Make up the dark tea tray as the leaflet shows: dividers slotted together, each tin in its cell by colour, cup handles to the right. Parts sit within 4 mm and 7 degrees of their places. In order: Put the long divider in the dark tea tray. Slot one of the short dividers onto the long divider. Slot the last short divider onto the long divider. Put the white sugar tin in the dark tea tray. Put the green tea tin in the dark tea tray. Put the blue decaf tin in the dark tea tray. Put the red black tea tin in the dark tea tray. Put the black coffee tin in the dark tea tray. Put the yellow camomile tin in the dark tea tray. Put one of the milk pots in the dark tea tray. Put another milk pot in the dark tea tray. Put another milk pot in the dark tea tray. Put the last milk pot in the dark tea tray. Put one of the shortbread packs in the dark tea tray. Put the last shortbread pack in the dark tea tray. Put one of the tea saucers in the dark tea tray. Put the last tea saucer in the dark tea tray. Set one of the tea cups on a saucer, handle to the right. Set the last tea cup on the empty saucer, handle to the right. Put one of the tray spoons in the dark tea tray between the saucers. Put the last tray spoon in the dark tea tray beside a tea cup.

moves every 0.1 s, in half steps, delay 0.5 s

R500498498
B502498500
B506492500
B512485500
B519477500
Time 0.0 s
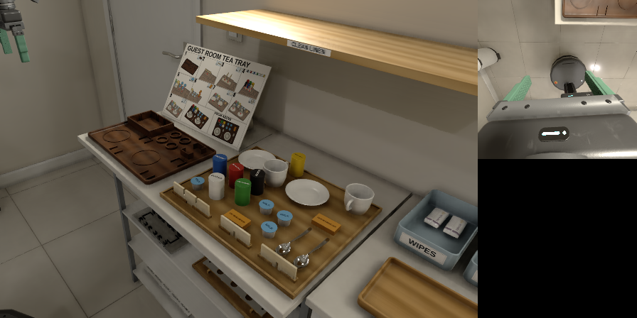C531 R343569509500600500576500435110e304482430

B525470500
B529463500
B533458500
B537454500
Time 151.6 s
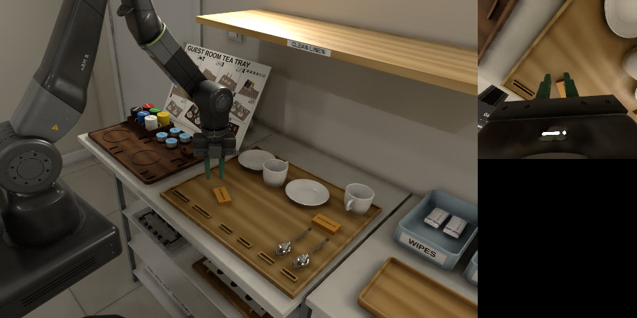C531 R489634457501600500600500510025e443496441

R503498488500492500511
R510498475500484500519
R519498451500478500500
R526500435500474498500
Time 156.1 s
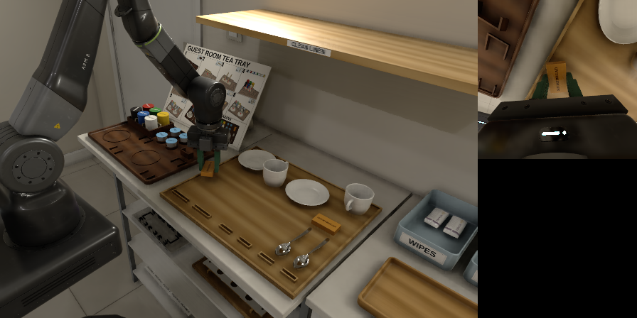C531 R484635469500600500598499482034e440498446

R468502568502536500500
R475508559502534500500
R484510537502530500500
R491510519500522500500
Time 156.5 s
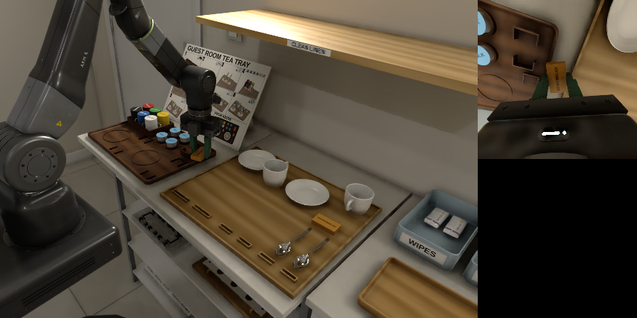C531 R477633487500600499589500455034e434499454

R496504506
hold
hold
hold
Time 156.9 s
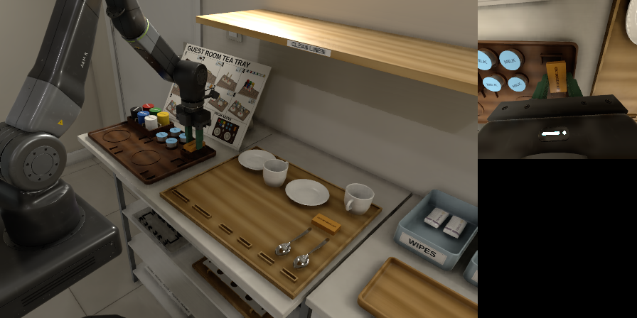C531 R470634501500600500574500433034e430501461

hold
hold
R500500496
hold
R500498498
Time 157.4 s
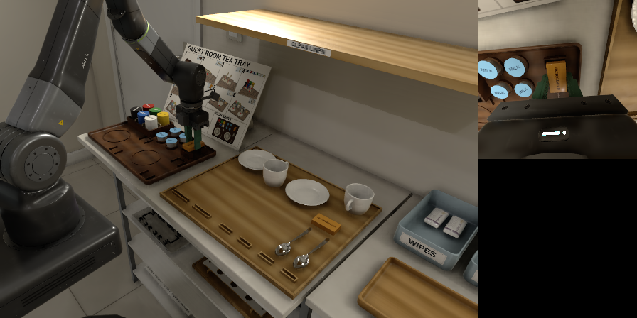C531 R470635503500600500569500428034e429503463

hold
R500498500502502500500
R498502500506502496500
R496508502508502492500
R496516502506500492500
R498524500504500496500
R500526500
R500520498500500500511
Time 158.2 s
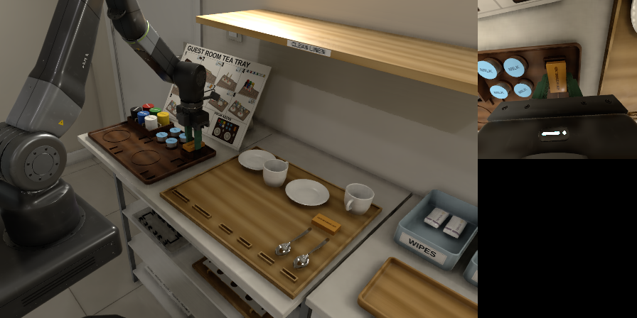C531 R470635503500600500569500428034e430503463

R500510498
hold
hold
hold
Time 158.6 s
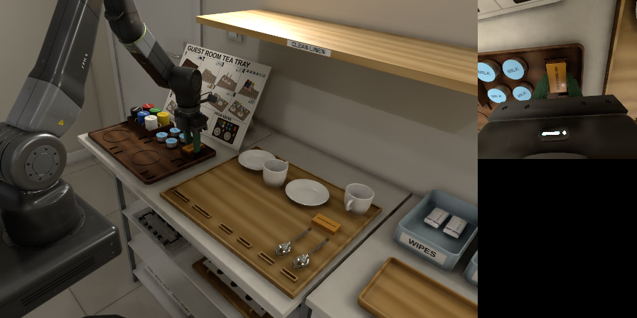C531 R469639503505600505569500427034e429504464

hold
R500474496502502500500
R506452492502508500500
R526452473500520502500
